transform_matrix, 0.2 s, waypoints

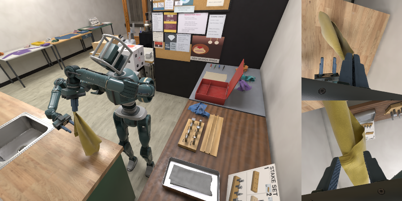R 408 -205 287, 14 94 -31, -99 14 0, 44. L 423 -66 506, 37 -6 -93, 92 -14 37, 2. Base. Camera 847 568 1005, -74 -30 -61, -33 94 -7
right matrix: -0.041 -0.990 0.136 0.408 -0.307 0.143 0.941 -0.205 -0.951 -0.003 -0.309 0.287; gripper: 0.044
left matrix: 0.151 0.918 0.367 0.423 0.988 -0.139 -0.061 -0.066 -0.005 0.372 -0.928 0.506; gripper: 0.002
base: 0.000 0.000 0.000

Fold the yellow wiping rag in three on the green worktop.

right matrix: -0.041 -0.990 0.136 0.408 -0.307 0.142 0.941 -0.205 -0.951 -0.003 -0.309 0.287
left matrix: 0.151 0.918 0.367 0.423 0.989 -0.138 -0.061 -0.066 -0.005 0.372 -0.928 0.507; gripper: 0.001
